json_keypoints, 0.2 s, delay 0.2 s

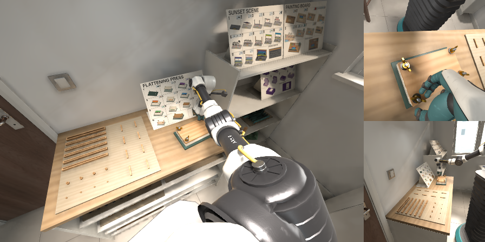R 455 -571 93, 20 -38 -91, -36 83 -42, 28, tips 15 25 125, 23 68 125, 6 69 125, -10 40 66, -21 39 60. Base. Head -40 46. Camera 56 -57 707, 53 -44 -73, -64 -77 0
{"arm": {"points": [430.9, -525.8, 201.4, 463.3, -590.8, 103.0, 446.1, -550.8, 82.6], "thumb": [14.8, 25.3, 124.5], "index": [23.3, 68.4, 125.4], "middle": [6.1, 68.6, 124.9], "ring": [-9.8, 40.4, 66.2], "little": [-20.9, 39.3, 59.6]}, "base": [0.0, 0.0, 0.000], "head": [-0.698, 0.804]}

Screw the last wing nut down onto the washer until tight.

{"arm": {"points": [426.6, -528.8, 184.2, 458.0, -588.9, 83.5, 443.8, -558.6, 67.8], "thumb": [14.8, 32.3, 124.5], "index": [23.3, 63.4, 125.4], "middle": [6.1, 64.6, 124.9], "ring": [-9.9, 40.6, 65.7], "little": [-20.6, 39.3, 59.6]}, "base": [0.0, 0.1, 0.000]}
